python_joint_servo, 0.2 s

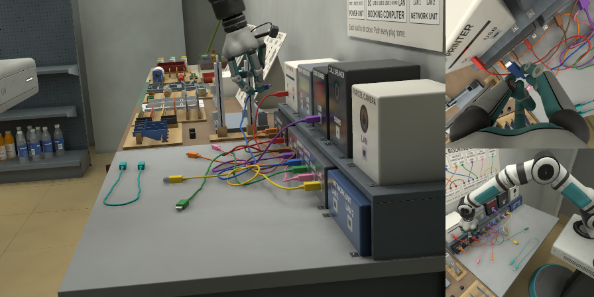R joints -34 47 77 -13 43 -137, 665 363 171, 28 0 -96, -96 1 -28, 30, tips 0 28 100, 15 -5 149, 12 17 147, -12 17 147, -14 -4 149. Torso joints 710. Base. Camera 515 -1166 379, 3 97 -23, 100 -5 -7
arm.servo_j([-0.593, 0.826, 1.337, -0.227, 0.752, -2.386])
arm.gripper.move(0.030)
arm.move_thumb(0.000, 0.028, 0.100)
arm.move_index(0.015, -0.005, 0.149)
arm.move_middle(0.012, 0.017, 0.147)
arm.move_ring(-0.012, 0.017, 0.147)
arm.move_little(-0.014, -0.004, 0.149)
torso.move(0.710)
base.move(0.000, 0.000, 0.000)

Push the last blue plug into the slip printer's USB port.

arm.servo_j([-0.586, 0.895, 1.294, -0.239, 0.710, -2.406])
arm.move_index(0.004, -0.003, 0.143)
arm.move_little(-0.004, -0.004, 0.144)
